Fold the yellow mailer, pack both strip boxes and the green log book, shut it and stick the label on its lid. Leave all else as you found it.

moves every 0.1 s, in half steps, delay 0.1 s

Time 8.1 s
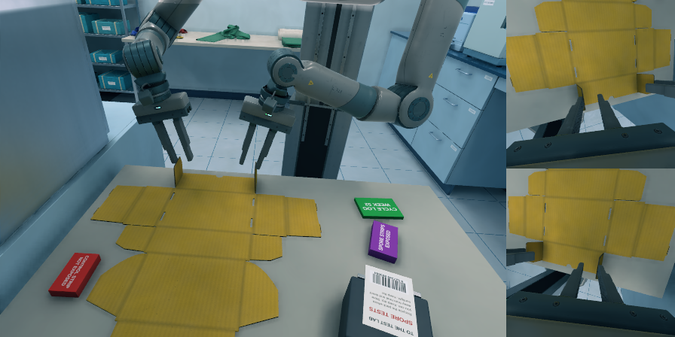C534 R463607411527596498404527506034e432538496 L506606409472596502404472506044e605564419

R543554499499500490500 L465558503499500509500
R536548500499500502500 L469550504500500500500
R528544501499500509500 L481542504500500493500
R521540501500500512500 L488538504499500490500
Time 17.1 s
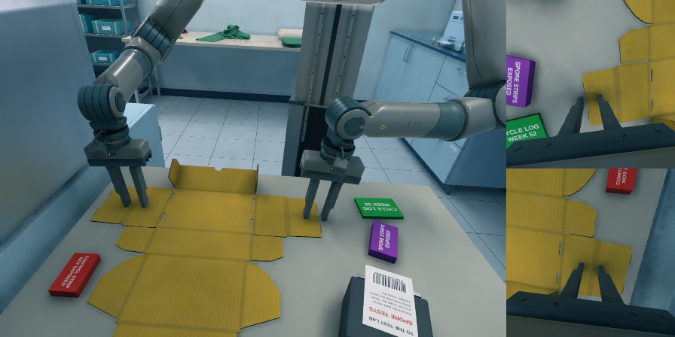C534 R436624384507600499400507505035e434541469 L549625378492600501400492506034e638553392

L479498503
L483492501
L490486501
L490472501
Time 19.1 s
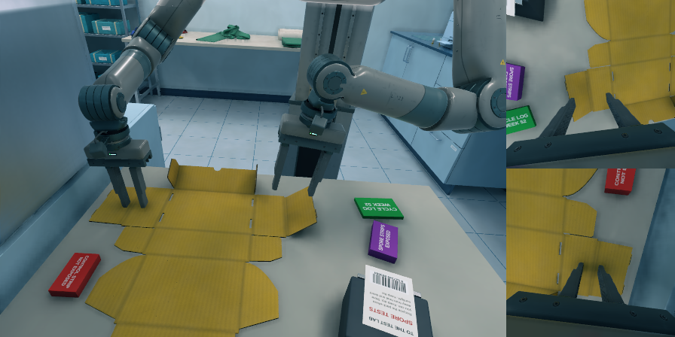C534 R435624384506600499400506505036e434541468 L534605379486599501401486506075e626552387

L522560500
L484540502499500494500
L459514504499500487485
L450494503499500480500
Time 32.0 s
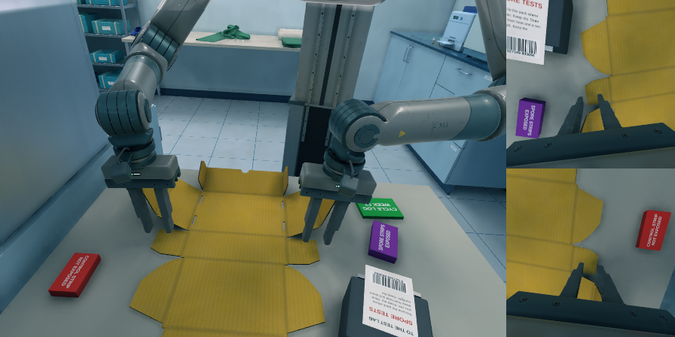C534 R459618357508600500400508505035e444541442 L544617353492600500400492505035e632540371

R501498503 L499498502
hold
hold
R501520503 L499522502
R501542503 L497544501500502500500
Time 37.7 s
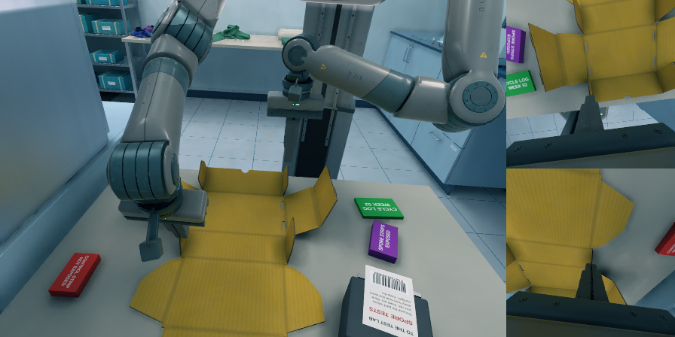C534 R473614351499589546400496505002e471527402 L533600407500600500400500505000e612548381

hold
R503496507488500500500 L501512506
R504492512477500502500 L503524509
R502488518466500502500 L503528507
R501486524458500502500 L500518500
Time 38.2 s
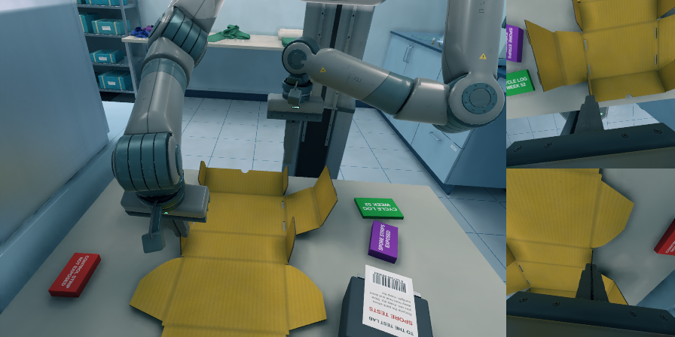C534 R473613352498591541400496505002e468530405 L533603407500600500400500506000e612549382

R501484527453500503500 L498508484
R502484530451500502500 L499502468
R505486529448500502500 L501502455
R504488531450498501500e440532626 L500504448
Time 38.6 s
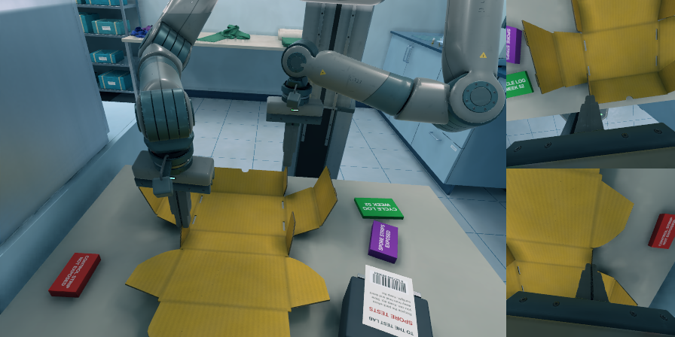C534 R473610356497599515400496507002e455539425 L532603405500600500400500506000e612549382

R505490532451498502500e446526624 L501510446
R505490532451498502500 L500514448
R504492534450498503500 L501516451
R506494535448498502500 L503518452
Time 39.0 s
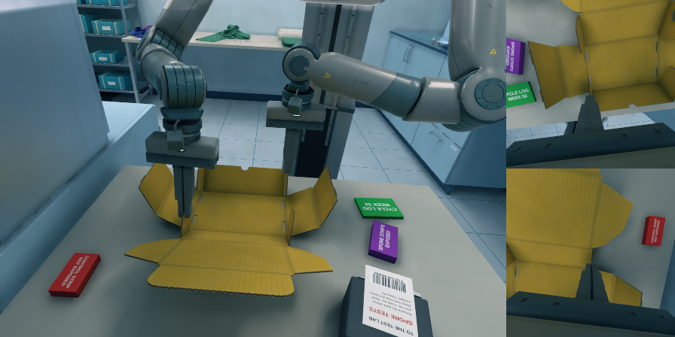C534 R473608360495599486400496508002e445544446 L532603397500600500400500506000e614546378

R506496535448498502500 L502518453e510484480
R506498535451498502500 L502520453
R507500533451498502500 L502526456
R505502532450498503500 L503530459
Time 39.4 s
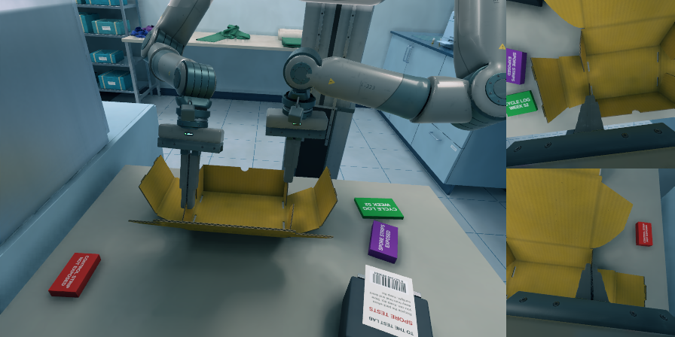C534 R473608365494591458400497509002e441546467 L531605389500600500400500506000e615544375

R507506533450498503500 L504526472
R505508532450498503500
R505510532450498503500
R504512531450498503500
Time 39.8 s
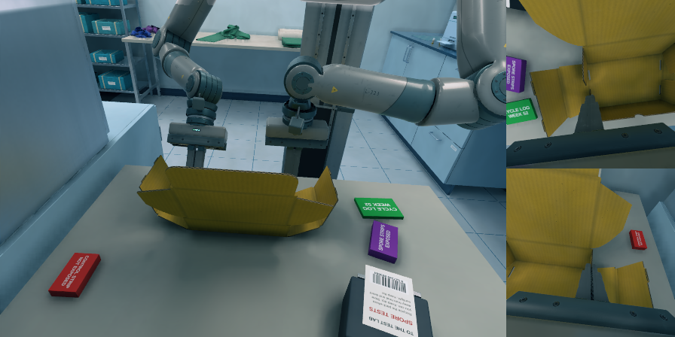C534 R474608370493575434400499509002e442548489 L531608384500600500400500505000e615543374

R505514529452500505500
R504516527453500503500
R504516524462500504500
R504516519475500503500
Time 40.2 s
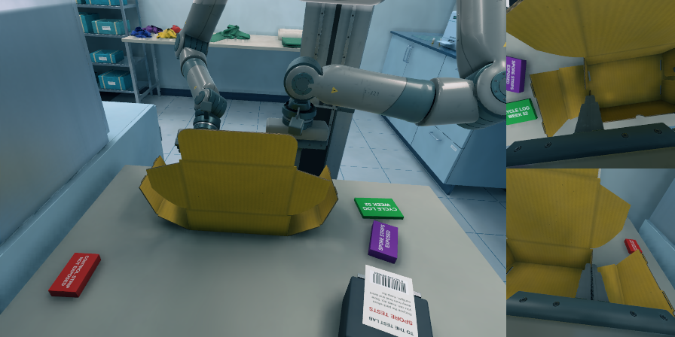C534 R474610374492553415400500509002e454551508 L531608384500600500400500505000e615543374

R503512514
R503510507
hold
L503502502
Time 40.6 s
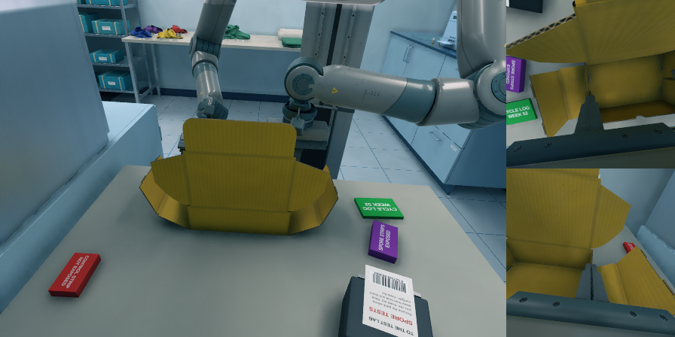C534 R474611376492546411400500509002e465554515 L531608384500600500400500506000e615543374

L511482502500500504500
L522454502498500511510
L538418503498498518507
L554396501496498524508e592476476
L580408497495498526500e627470484
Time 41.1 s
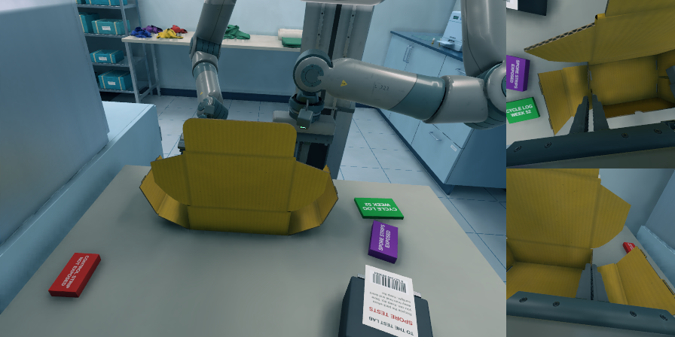C534 R474611376492546411400500509002e465554515 L534602384495600499400495505010e621542373

L605434492495500526500e661466497
L626466489495498526500e691462518
L633488486497498527509e705452537
L613524487495498530500e696454558
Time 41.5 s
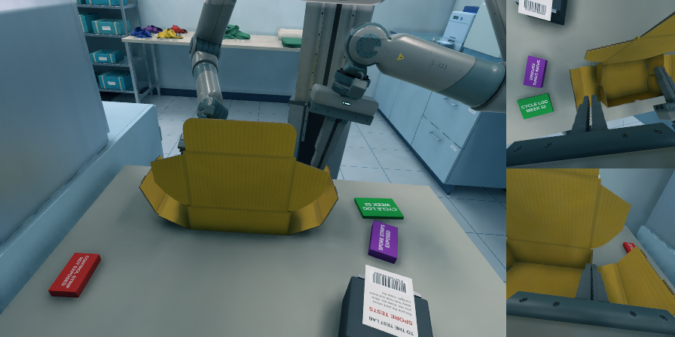C534 R474611376492546411400500509002e465554515 L549590384481598496402481505006e644537372

L586556489494500532505
L546576492495500530500
L516574494495498526500
L499552497496498517500
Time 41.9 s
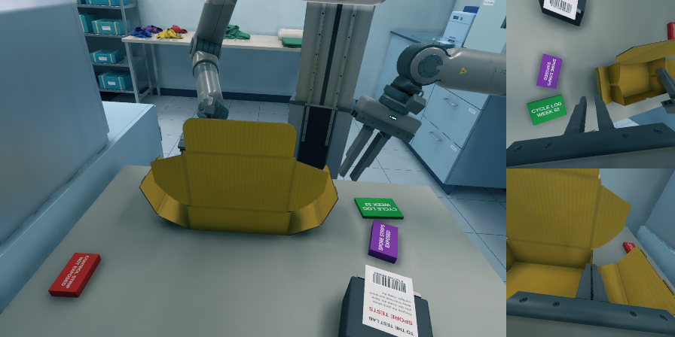C534 R475611376492546411400500509002e465554515 L565597382464593493407464505020e673531383

L496528500
hold
hold
hold
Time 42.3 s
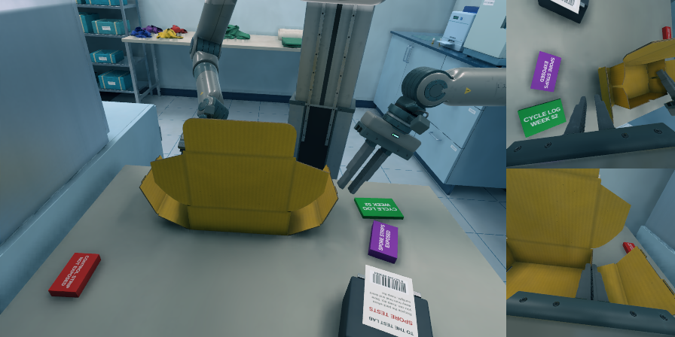C534 R475611376492546411400500509002e465554515 L565604381458590492409458505020e677532388

L471508512501500517516
L442518520503498533534
L421532523504498545500
L418540516502498549491
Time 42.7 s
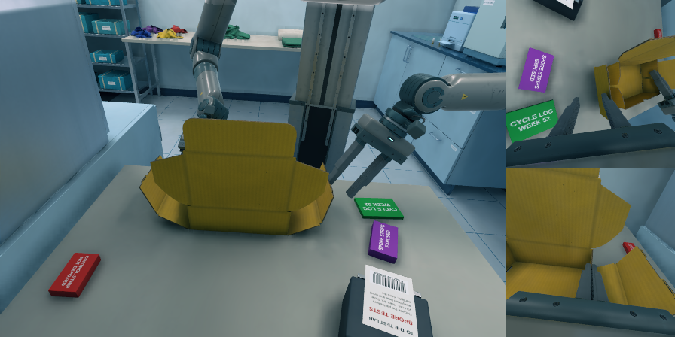C534 R475611376492546411400500509002e465554515 L559605383449585492414449504054e677533390

L421540508501500546500
L422532507501500543500e476534525
L422502507501500532503
L422476507502500523514
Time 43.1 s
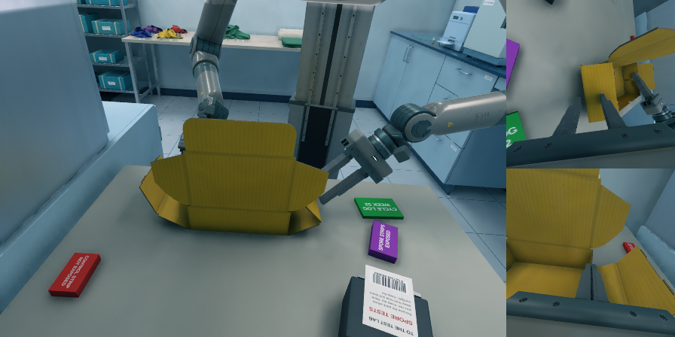C534 R475611376492546411400500509002e465554515 L546612384428569493430428503045e675539397

L417464506
L416474505500500504505
L426494504494496494500
L443512504491492485493
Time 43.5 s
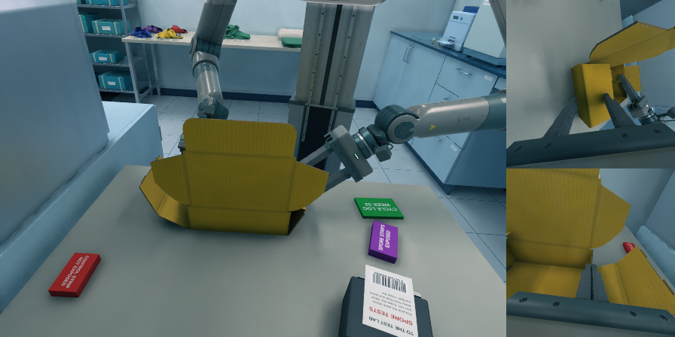C534 R475611376492546411400500509002e465554515 L533607385423564493436423503064e668544397

L466522504490490472500
L486522503486488462490e429540518
L496520502486490455500e424534510
L499518502484490454490e417532506
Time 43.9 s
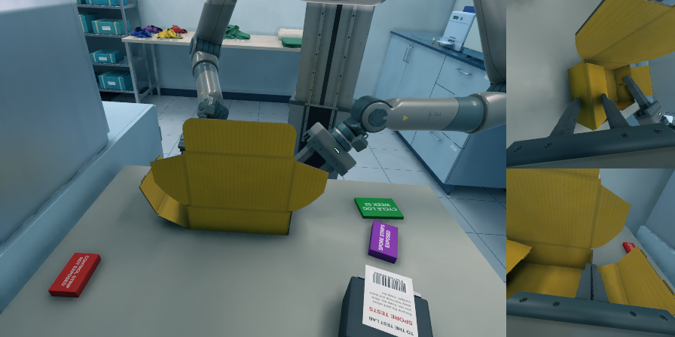C534 R475611376492546412400500509002e465554514 L527610385435575485424435503051e657551400

L503518499484490454500e413528506
L503516499483492456490e410526503
L506518502482492455500e408522502
L504516500482494455490
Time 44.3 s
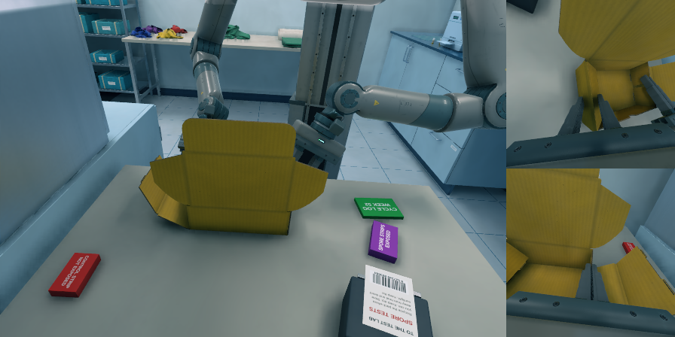C534 R474611376491546411400499509002e465554515 L528613385458587475410457504033e643556401

L509516501482494455490
L509514501483496456490
L513514501483496456490
L513514501482498458490
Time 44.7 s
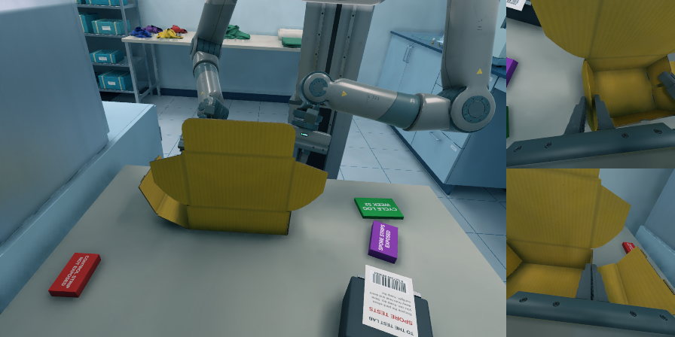C534 R474611376491546411400500509002e465554515 L529614385482592465402482504019e627559401

L512516500480498468491
L510518499480500483500e467502507
L509518501e491502503
L507516500494500498500
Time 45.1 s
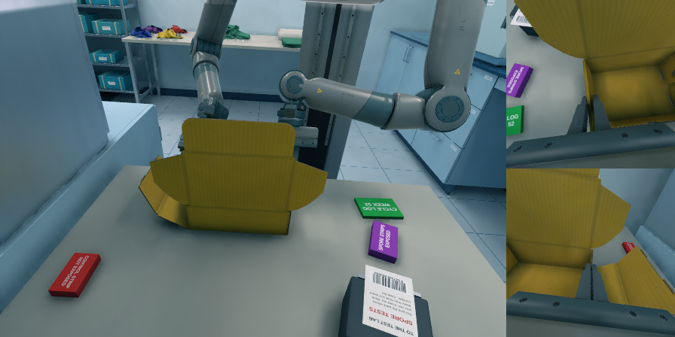C534 R474611376491546411400500509002e465554515 L530615385497589454400499504013e615560403

L507514500498500499494
L507512500501500498500
hold
hold
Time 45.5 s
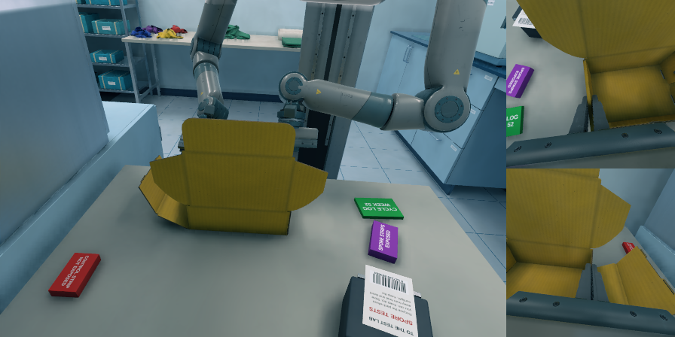C534 R474611376491546411400500509002e465554515 L530615385497588453400499504010e615560403

hold
R500500500500500500500
hold
hold
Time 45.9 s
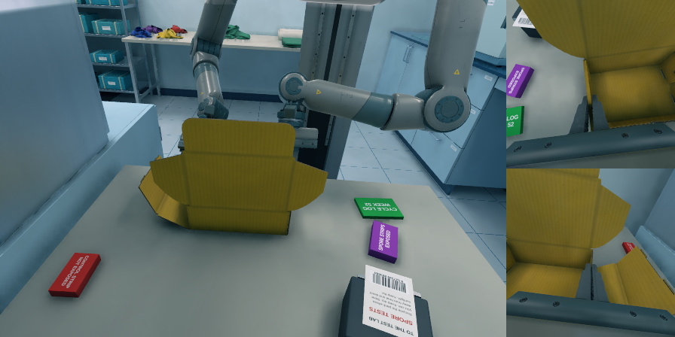C534 R474611376491546411400500509002e465554515 L530615385498588453400499504009e615560403

hold
R502498501
hold
hold
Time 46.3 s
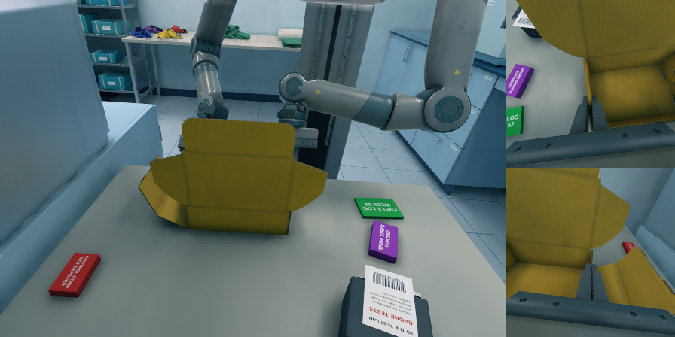C534 R474611376491546412400500510002e465554515 L530615385498588453400500504009e615560403

hold
R502498501500500500524
hold
R502500501 L504512500
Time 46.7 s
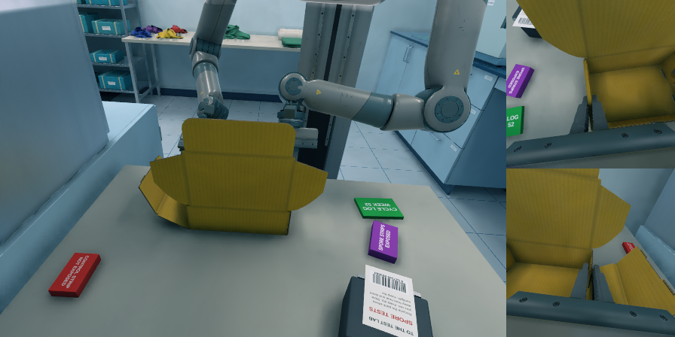C534 R474611376491546412400500510025e465554514 L530615385498588453400500504009e615560403

hold
R502496501
R503478502498498499500
R502458504
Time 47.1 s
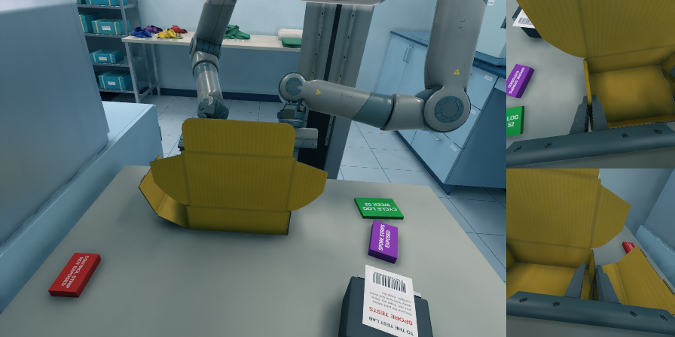C534 R474611376491546412400500510026e465554515 L530615385498588453400500504009e615560403

R502436504
R506426502
R524434496512498496500
R545450493526496493497
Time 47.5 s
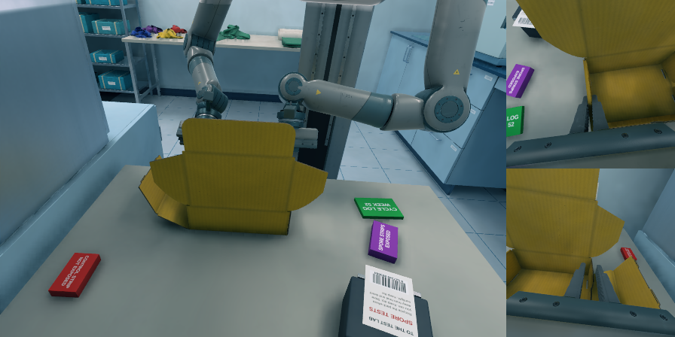C534 R475601376492546411400500509026e460551516 L530616385498588453400500504009e615560403

R565470492536492488500
R574484496543490485493
R580494497546490484500
R582500498546490484494
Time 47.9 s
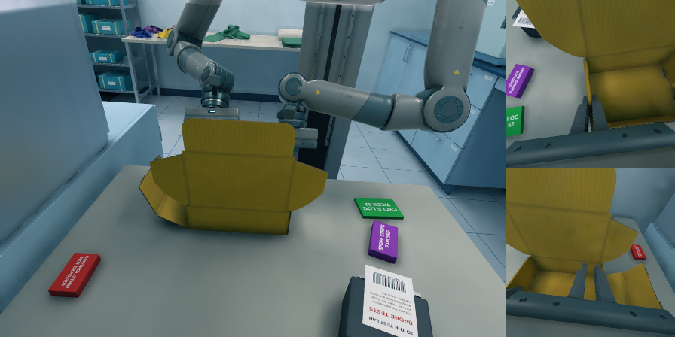C534 R484596375499562422400505506018e449549505 L530616385498588453400500504009e615560403

R587504499546490484500e488514390
R587504499546490484497
R584502499546490484500
R584502499546490484492
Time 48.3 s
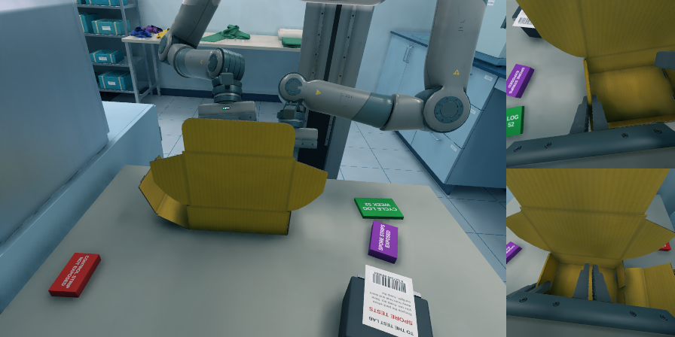C534 R498597375508580440401512503008e447551488 L530616385498588453400500504008e615560403

R584502499543490485500
R584504499543490485500
R584508499543490485500
R583512501546490484500
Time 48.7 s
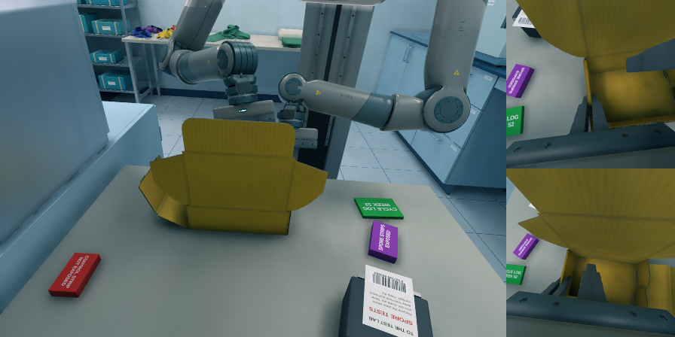C534 R511598375518591463402520502000e452554471 L530616385498588453400500504008e615560403

R580518502546490484500
R577522502543492485500
R567522503538492486500
R553520503531494489500
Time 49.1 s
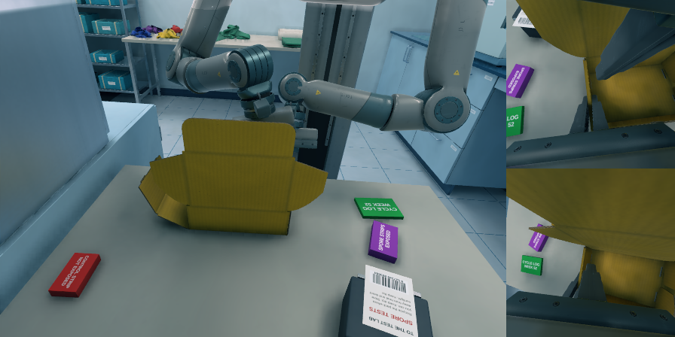C534 R524601375527595488404528503000e460555455 L530616385498588453400500504008e615560403

R534520503
R515520503
R505516503503500499500
R501510503
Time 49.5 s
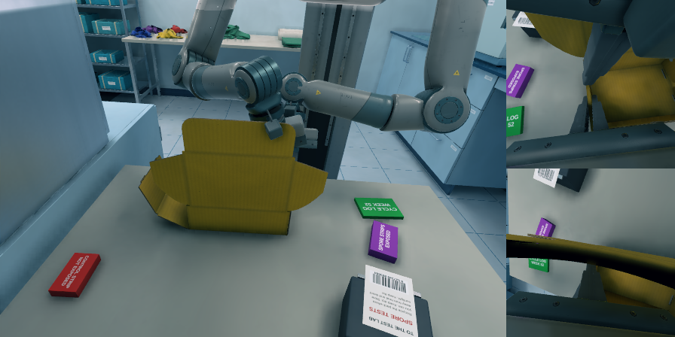C534 R530604375531595499405531504000e466556448 L530616385498588453400500504008e615560403

R499518502 L504514500
R499530502 L504516500
R499540502 L504520500
R499548502 L504520500
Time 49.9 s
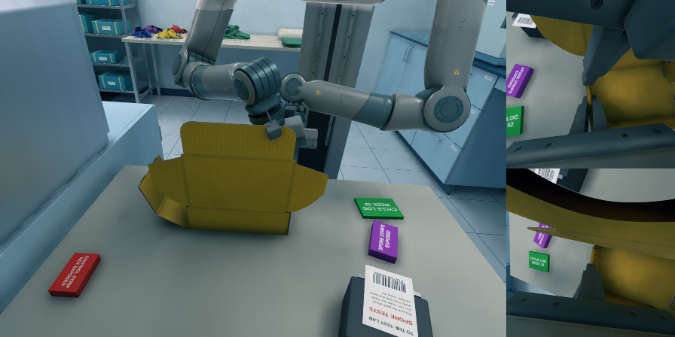C534 R530604375532595498405532504000e466556448 L530616385498588452400500504009e615560403

R499550502
R499550502
L503516499
hold
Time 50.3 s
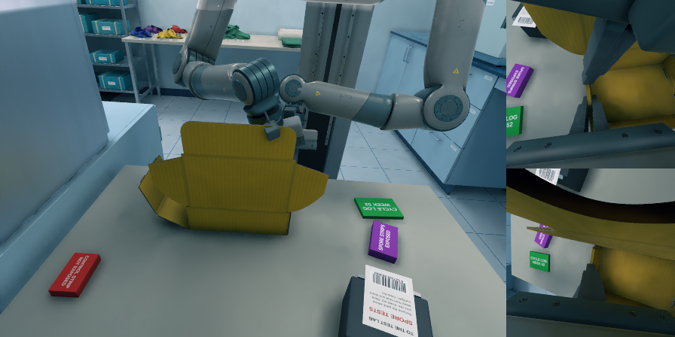C534 R530605375533594498406533503000e466556448 L531617385498588452400500504009e615560403

hold
hold
hold
R499528502 L503506499503500499504
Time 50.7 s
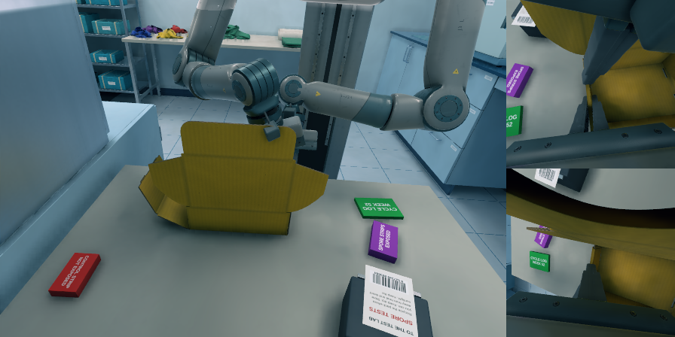C534 R530605375533594498406533503000e466556448 L531617385498588452400500504009e615560403

R499508502 L503502499503500499495
R501504503 L503500499503500499495
hold
L504496498
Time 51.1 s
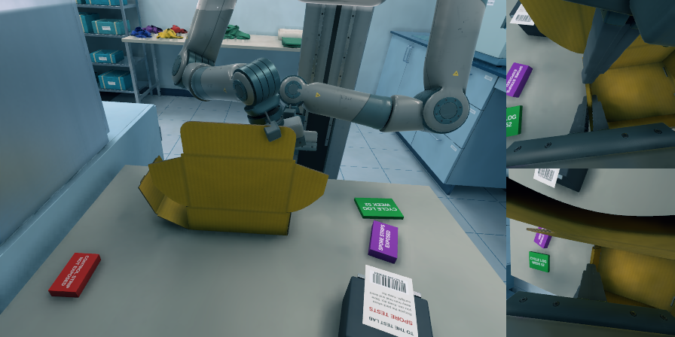C534 R530605375532595499405532504000e466556448 L530617385498588453400500504009e615561403

hold
R501506506
R501510506 L503498499500500500508
R500528504 L503502499
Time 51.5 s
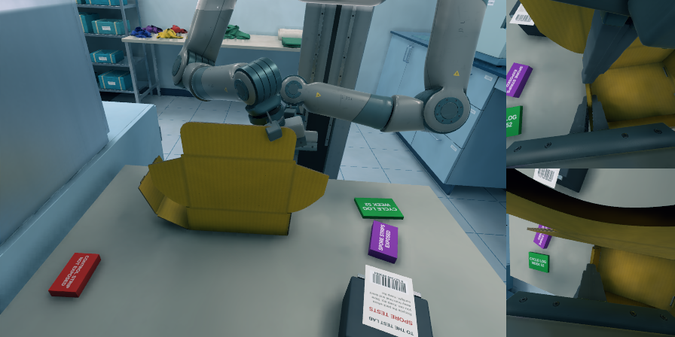C534 R530604375531595499405531504000e466556448 L531617385498588453400500504009e616561403

R500546504 L503508499
R500550504
hold
hold
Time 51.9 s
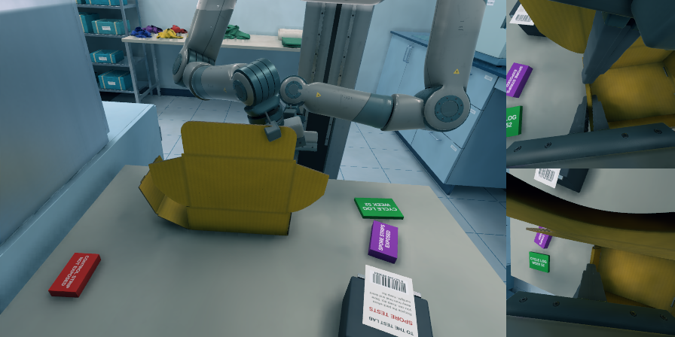C534 R530605375532595498405532503000e466556448 L531617385498588453400500504009e616560403

hold
hold
R500526504 L503500499500500500510
R500508504 L503496499500500500495
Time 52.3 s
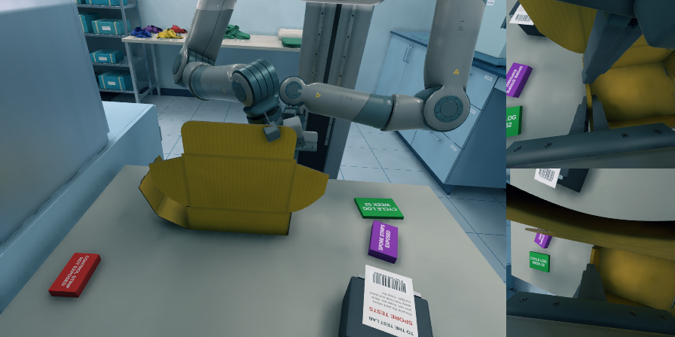C534 R530605375533594498406533503000e466556448 L531618385498588453400500504010e616560403

R500502504 L501492498500500500481
hold
hold
hold
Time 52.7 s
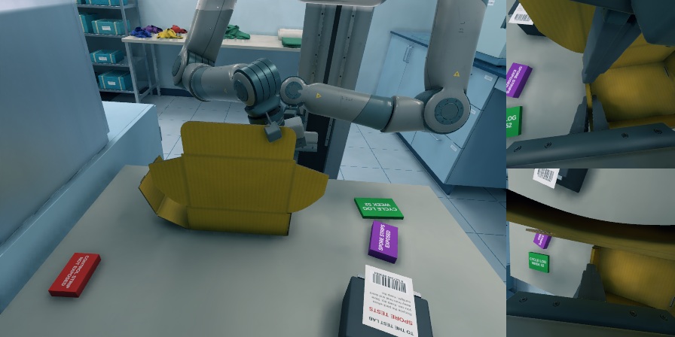C534 R530605375531595499405532504000e466556448 L531618385498589454400500505009e616561403

hold
R500510507 L502496501497498501507
R500528504 L501502498
R500546504 L501506498
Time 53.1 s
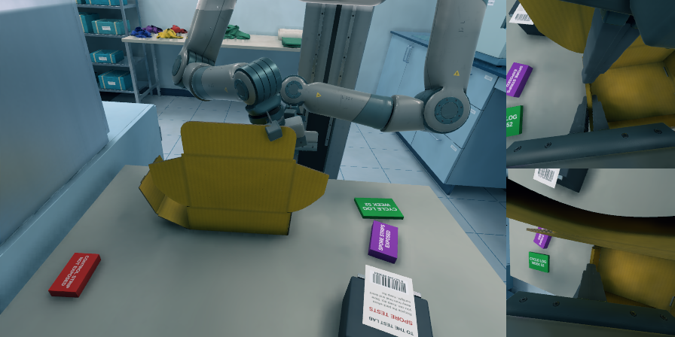C534 R530605375531595499405531504000e466556448 L531618385498589454400500504009e616560403

R500550504 L501506498
hold
hold
hold
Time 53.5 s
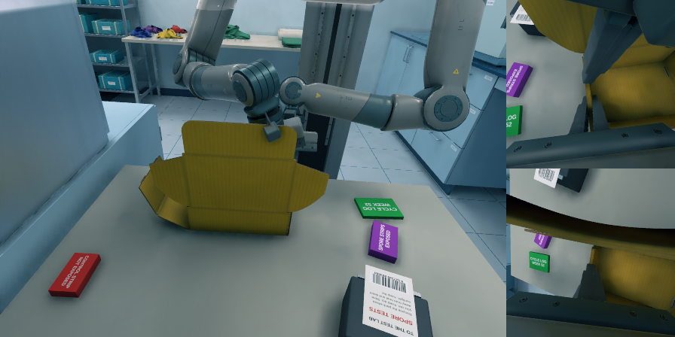C534 R530605375533595499406533503000e466556448 L531618385498588453400500504009e616560403

hold
hold
hold
R500508504 L500502500
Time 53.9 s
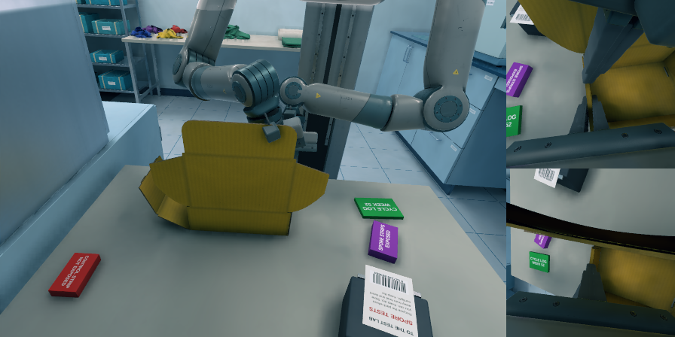C534 R530605375533594498406533503000e466556448 L531618385498588453400500504009e616560403

R496474507
R474462511
R446456517497500501500 L503500499
R410464528 L517500504
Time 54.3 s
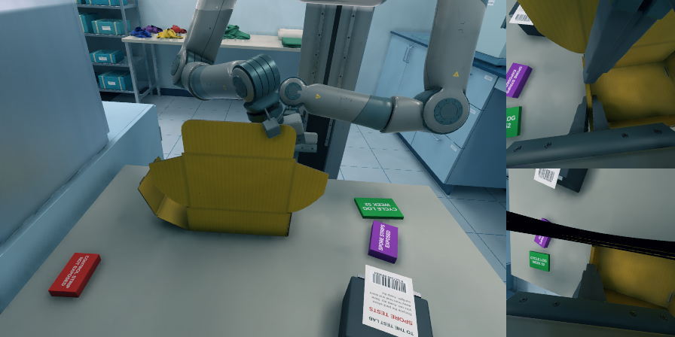C534 R527601376531595499405531504000e463555448 L531618384498588453400500504009e616561403

R386470536497502498510 L528500504500500500500
R371472538498502496507 L547500502e544494491
R366472537496502495500 L556500498
R365472536 L556500498
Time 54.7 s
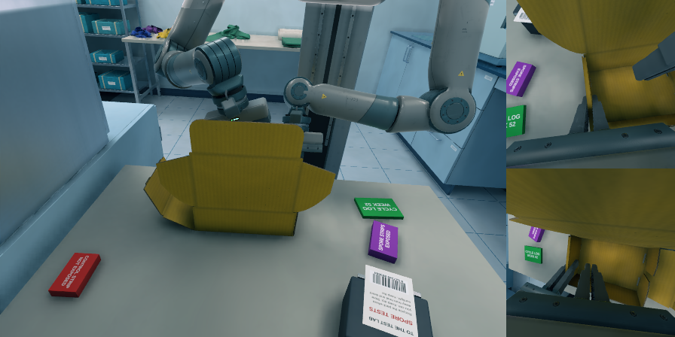C534 R509597381533594497406533504004e453552456 L535618385498588453400500504009e619561403

R366472537496500495504 L547500497
R365472536 L529500500
R364474533496502495504 L514500500
R363480528
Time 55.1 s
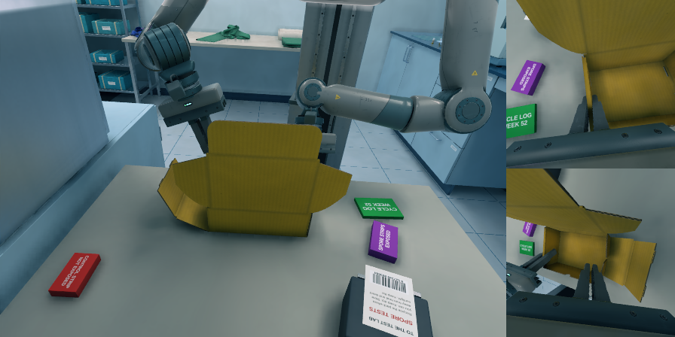C534 R487592386535593495407535504009e437544468 L542618384498588453400500504009e627560403

R361486520497502498500
R359492511497502498500
R364502507495502497507
R386530503494502494500
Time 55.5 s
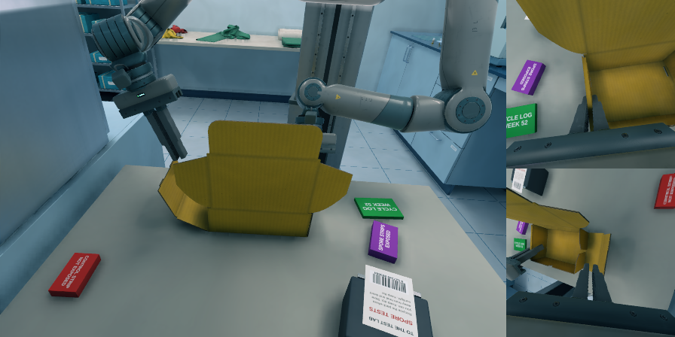C534 R463590389537592493407538504016e426534477 L542618384498588453400500504009e627560403

R417560499494502494504
R459576497494502494500
R491574496495502497500
R506550499
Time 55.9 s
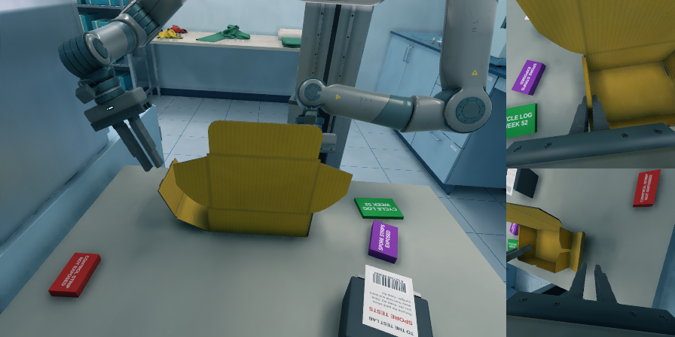C534 R450599388541590490409542504020e423531480 L542618384498588453400500504009e627560403

R507524500497502501500
R504506500
hold
hold
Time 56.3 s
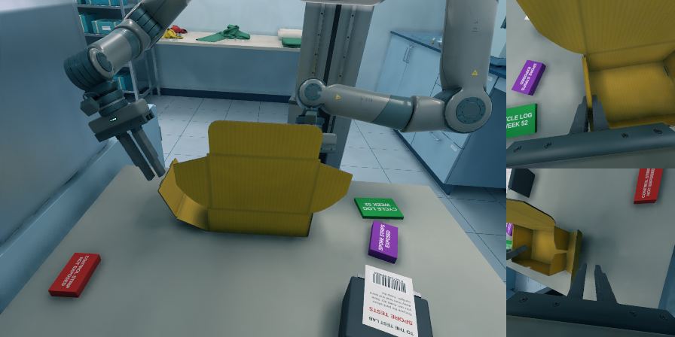C534 R451604388542590488409542504020e425533481 L542618384498588453400500504009e627560403

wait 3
R504498500
hold
hold
R503496499
hold
hold
